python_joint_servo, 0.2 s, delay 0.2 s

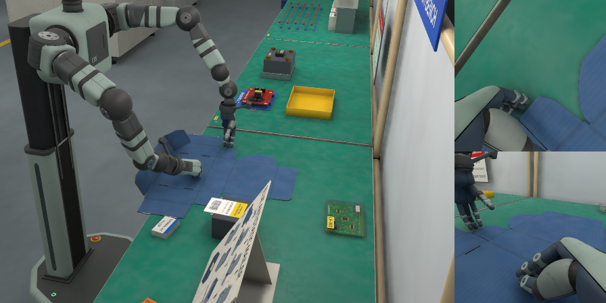R joints 75 24 29 83 -38 9 -32, 466 -29 24, -14 74 -66, 98 21 3, 0, tips 11 37 102, 19 42 106, 3 42 105, -9 36 98. L joints 98 8 16 71 14 -26 79, 546 167 44, 2 -66 -75, 1 -75 66, 81, tips 12 10 103, 18 -89 104, 3 -90 105, -11 -90 102. Torso joints 836. Base. Camera 932 -1543 940, -20 86 -47, 97 23 2
right.servo_j([1.306, 0.413, 0.504, 1.443, -0.663, 0.162, -0.566])
right.gripper.move(0.000)
right.move_thumb(0.011, 0.037, 0.102)
right.move_index(0.019, 0.042, 0.106)
right.move_middle(0.003, 0.042, 0.105)
right.move_ring(-0.009, 0.036, 0.098)
left.servo_j([1.712, 0.147, 0.275, 1.241, 0.238, -0.462, 1.382])
left.gripper.move(0.081)
left.move_thumb(0.012, 0.010, 0.103)
left.move_index(0.018, -0.089, 0.104)
left.move_middle(0.003, -0.090, 0.105)
left.move_ring(-0.011, -0.090, 0.102)
torso.move(0.836)
base.move(0.000, 0.000, 0.000)

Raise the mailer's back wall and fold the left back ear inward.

right.servo_j([1.278, 0.409, 0.501, 1.416, -0.659, 0.152, -0.562])
right.move_index(0.019, 0.040, 0.105)
right.move_middle(0.003, 0.041, 0.105)
right.move_ring(-0.010, 0.042, 0.102)
left.servo_j([1.702, 0.121, 0.289, 1.223, 0.250, -0.467, 1.401])
left.move_thumb(0.012, 0.010, 0.104)
left.move_index(0.018, -0.089, 0.105)
left.move_ring(-0.010, -0.090, 0.102)
torso.move(0.835)
